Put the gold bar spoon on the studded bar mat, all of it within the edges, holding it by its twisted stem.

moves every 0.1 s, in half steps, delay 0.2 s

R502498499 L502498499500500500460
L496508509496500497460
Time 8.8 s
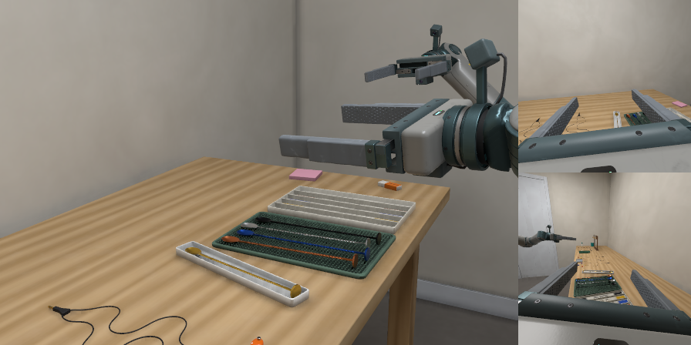C516 R575540572429507430431511571128e673586573 L515538417424507564563487576128e591555295

L487522527491502491460
L474542551483504484460
L463562573473504478460
L456576590467506474460
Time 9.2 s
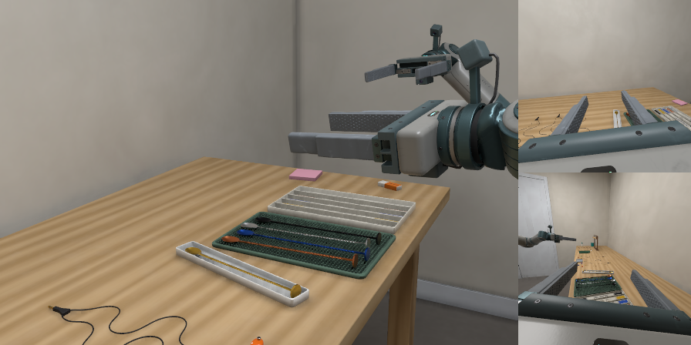C516 R575540572429507430431511571128e673586573 L514540419424511564563488577065e589555296

L456584599463508472500
L456586599462508470500
L457588596464508469500
L458590593463508467500e415502628
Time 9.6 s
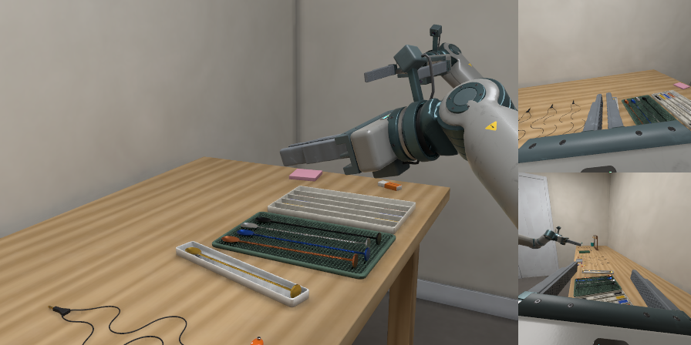C516 R575540572429507430431511571128e673586573 L506552432429532563564492576010e575558310

L458594589463508467500
L459598583462508470500
L461604578462506470500
L466606566465506471500
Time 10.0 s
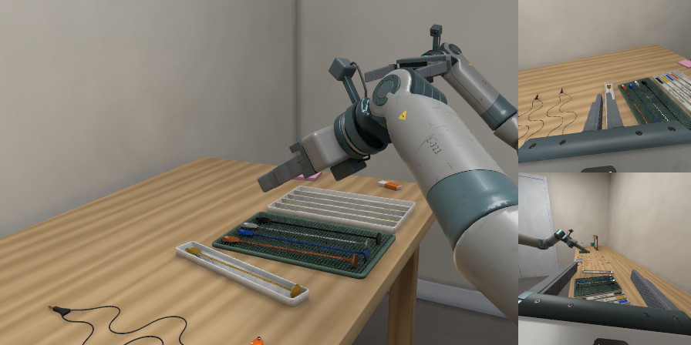C516 R575540572429507430431511571128e673586573 L499567447439555557566495575010e561558329

L471604553466506472500
L476596537472504476500
L482584522478504482500
L487566513485502488500
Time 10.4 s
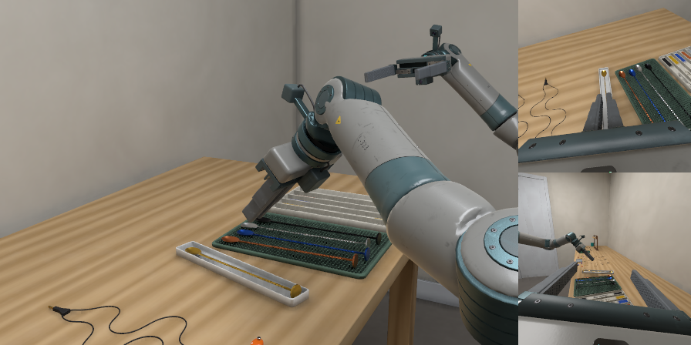C516 R575540572429507430431511571128e673586573 L493584458452574546568499573010e552557347

L490548507
L493530504
hold
L500506500
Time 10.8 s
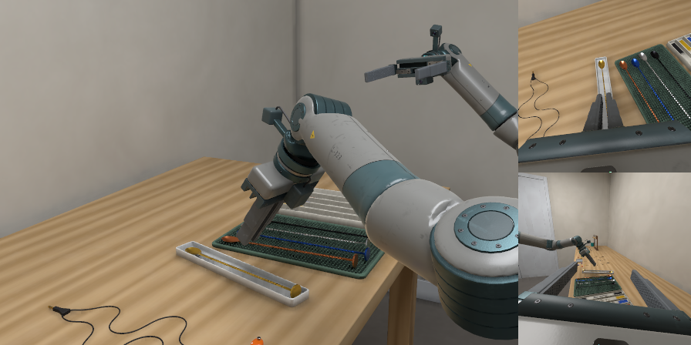C516 R575540572429507430431511571128e673586573 L490595461458581540569500572010e550557356

hold
hold
hold
hold
hold
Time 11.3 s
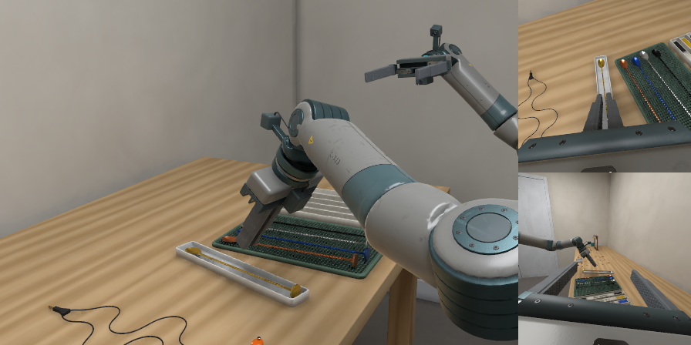C516 R575540572429507430431511571128e673586573 L490597461458581540569500572010e550558357

L503498496
L502496495
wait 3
L502500499
L497514504
L490530507
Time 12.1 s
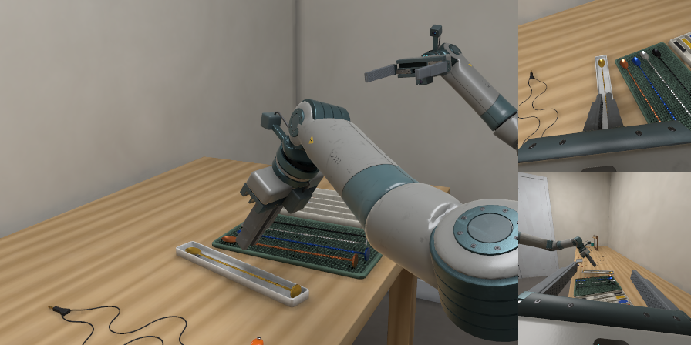C516 R575540572429507430431511571128e673586573 L490597461458581540569500572010e550558356

L486546512
L482556514
L487554513
L488546513503500501500
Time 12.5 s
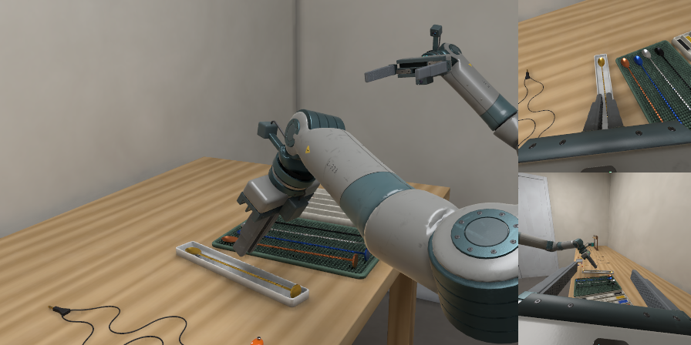C516 R575540572429507430431511571128e673586573 L488601462458581540569500572010e551560358

L490534507
L493526504e506520512
L496516502
L498510501
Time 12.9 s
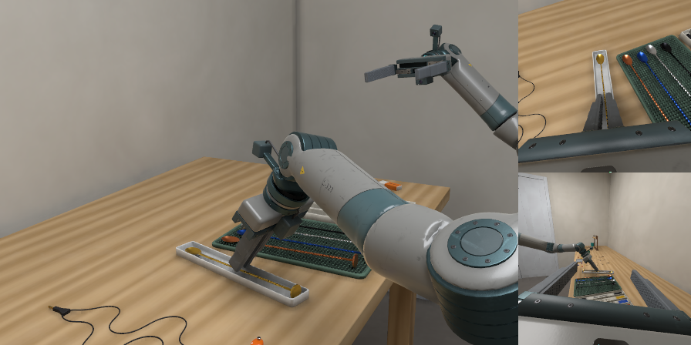C516 R575540572429507430431511571128e673586573 L486609464458581541569500572010e552563361

L500502500
hold
hold
L502498499500500500490
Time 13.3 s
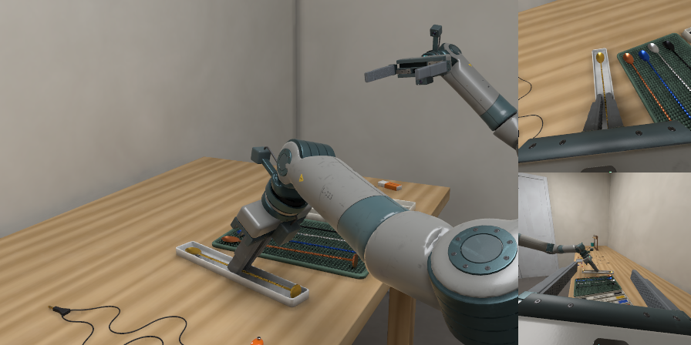C516 R575540572429507430431511571128e673586573 L486611465458581541569500572010e552565361

hold
hold
hold
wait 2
L501486497
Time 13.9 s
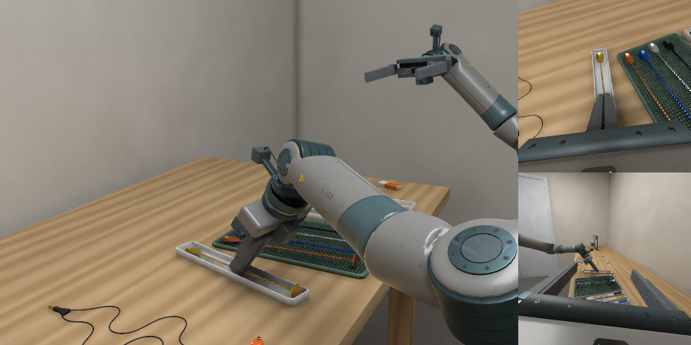C516 R575540572429507430431511571128e673586573 L486611465458581541569500572002e552565361

L501472497
L501450497
L504432500
L512418510500498500500
L522412522500496500500
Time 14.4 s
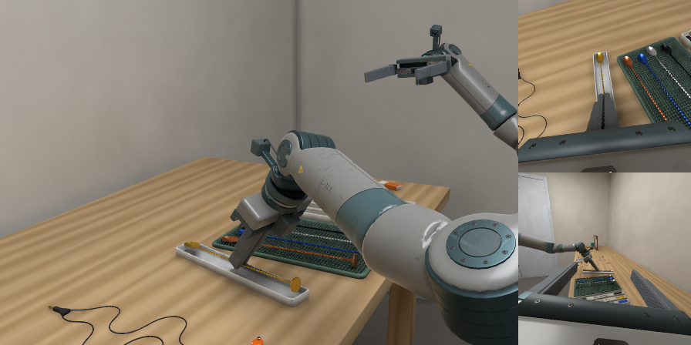C516 R575540572429507430431511571128e673586573 L486606465458581541569500572002e552563361

L543422545500492500500
L561442568500488500500
L577466584500486500500
L581484593500484500500
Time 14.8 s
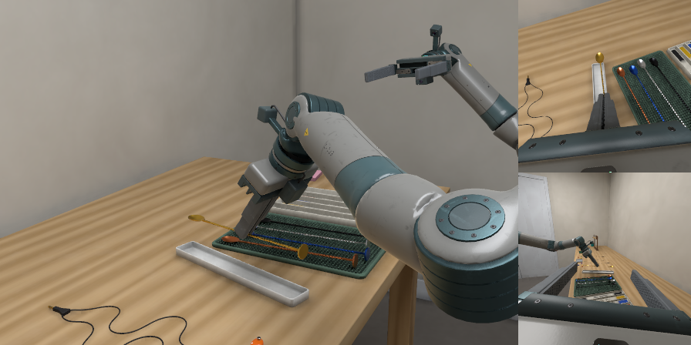C516 R575540572429507430431511571128e673586573 L490594469457581540567500574002e549558364

L585492596500484500500e505516607
L586496598500484500500
L587496597500484500500
L587498597500484500500
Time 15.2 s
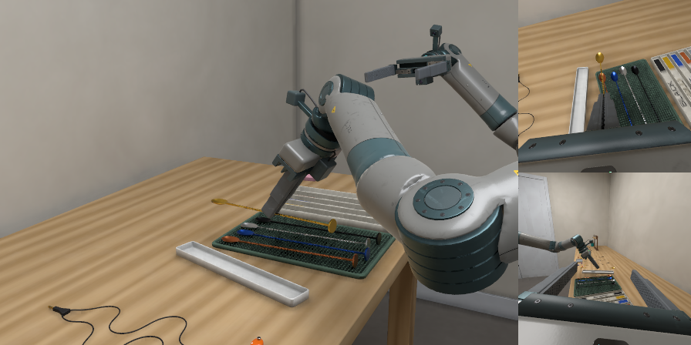C516 R575540572429507430431511571128e673586573 L502591484454581536561500579002e548558377

L587496597498484501500
L586500595498484501500
L581508589500488500500
L574518579500492500500
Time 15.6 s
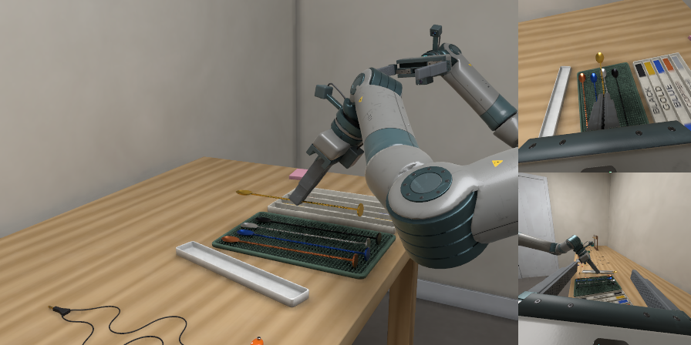C516 R575540572429507430431511571128e673586573 L515591500451581531553500585002e550560395

L554534558
L536544536e529530539
L518544518
L510534506
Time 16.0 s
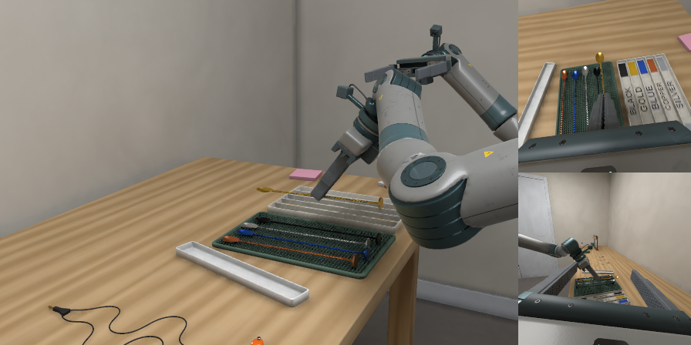C516 R575540572429507430431511571128e673586573 L526595513449581528549501587002e555561411

L504522500
hold
L501504497
hold
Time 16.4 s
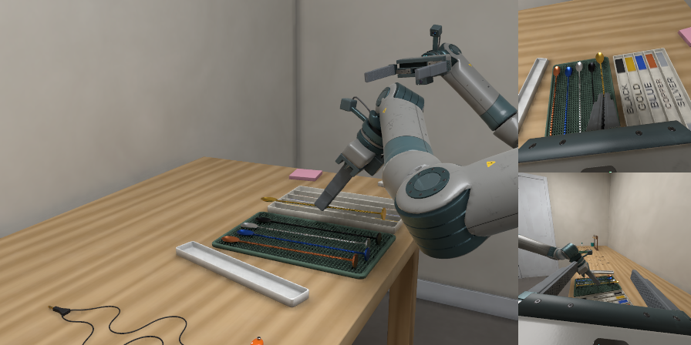C516 R575540572429507430431511571128e673586573 L527601514449581529549500587002e557565412

hold
hold
L502510499
L502522499502498499500
L502532499
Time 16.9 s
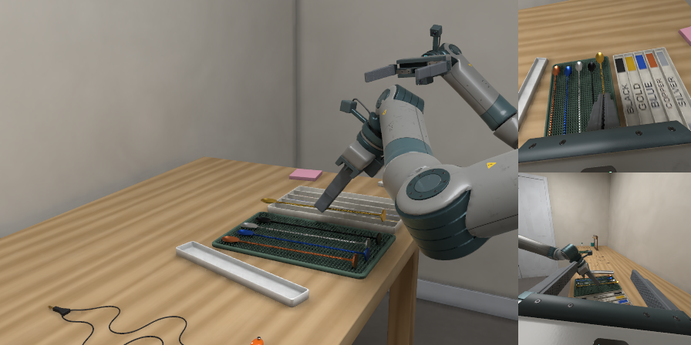C516 R575540572429507430431511571128e673586573 L527601514449581529549500587002e558566412

L502536499
L501532497501500502500
L501526497
L501518497
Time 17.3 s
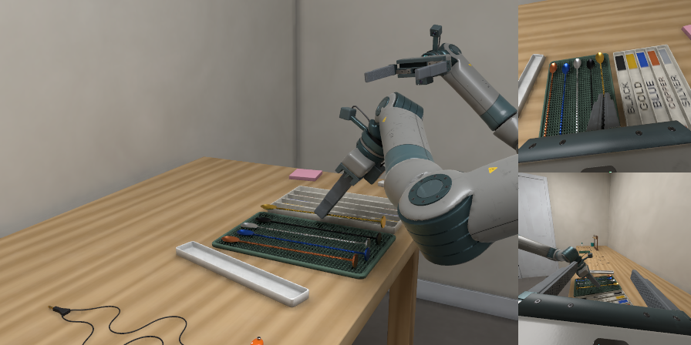C516 R575540572429507430431511571128e673586573 L527606515449581529549500587002e559568412

L501512497
hold
hold
hold
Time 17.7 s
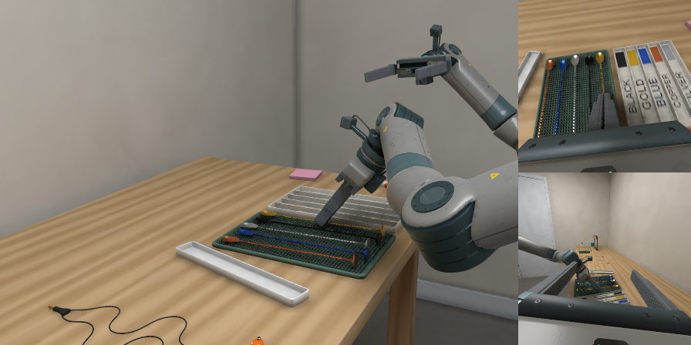C516 R575540572429507430431511571128e673586573 L527609514449581529549500587002e559570411

L502500499500500500524
hold
hold
hold
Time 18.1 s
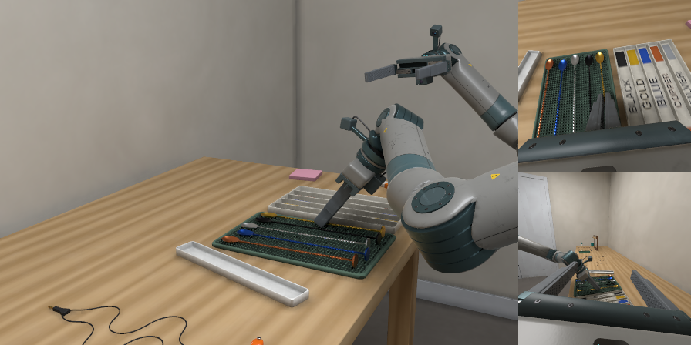C516 R575540572429507430431511571128e673586573 L527610514449581529549500587020e560570411

L501498497
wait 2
L506480495
L513458491
L524430486
L536410477
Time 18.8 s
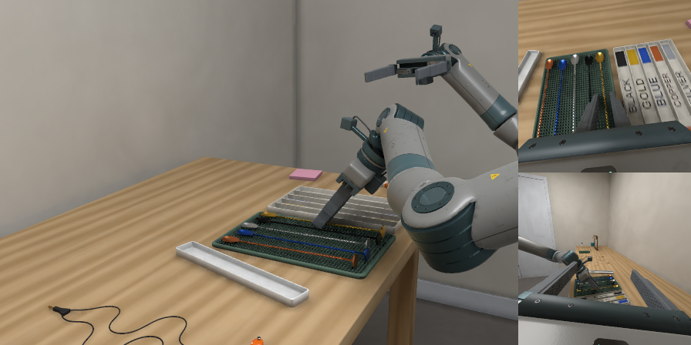C516 R575540572429507430431511571128e673586573 L528609514449581529549500587026e559570411

L545394470
L556388465
L558392464
L556402465
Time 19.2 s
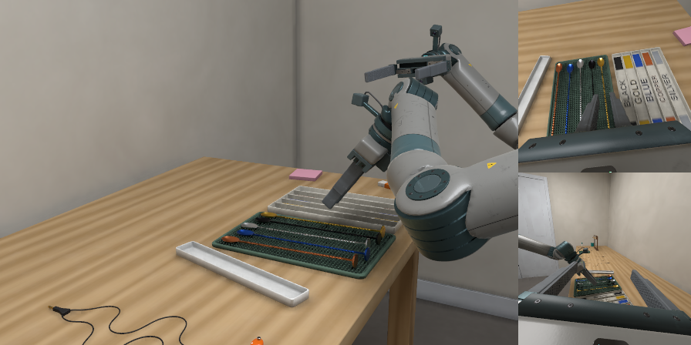C516 R575540572429507430431511571128e673586573 L533595511449581529549500587026e557566411

L547422469e479446506
L536440477e476440501
L521464485e479450499
L512480489
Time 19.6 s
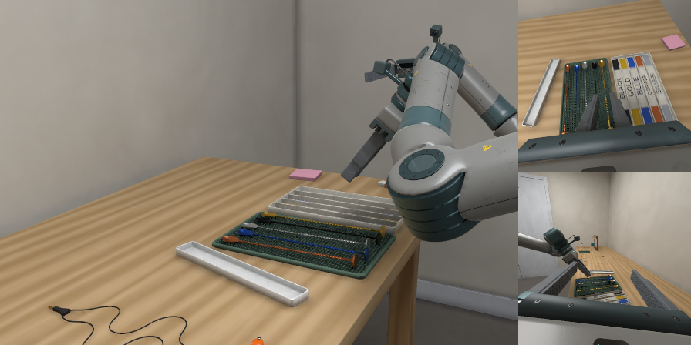C516 R575540572429507430431511571128e673586573 L542581507449581529549500587026e554559412

L506492495
hold
hold
hold
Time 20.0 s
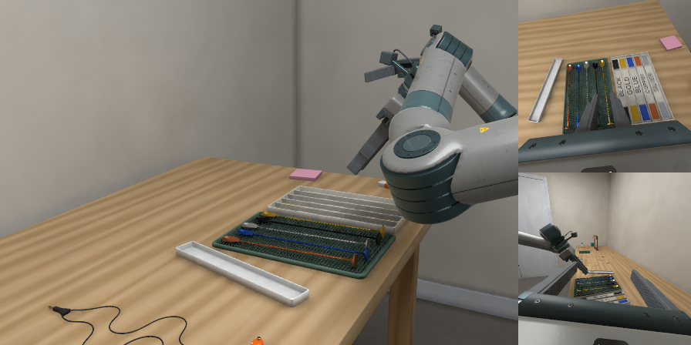C516 R575540572429507430431511571128e673586573 L544577505449581529549500587026e551553411

hold
hold
hold
hold
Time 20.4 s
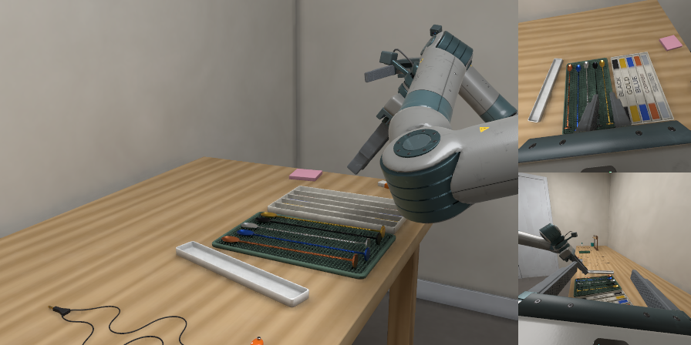C516 R575540572429507430431511571128e673586573 L544577505449581529549500587026e551553411

hold
hold
hold
hold
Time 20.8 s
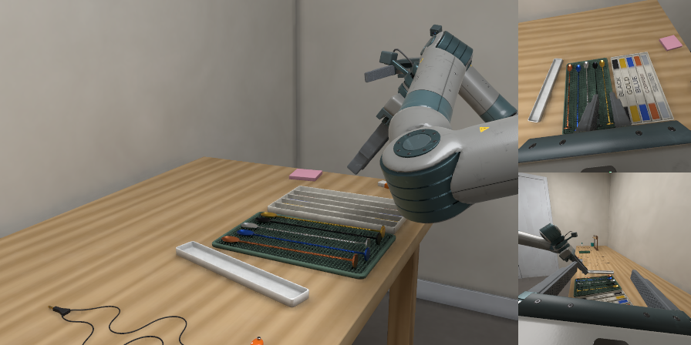C516 R575540572429507430431511571128e673586573 L544577505449581529549500587026e551553411

done
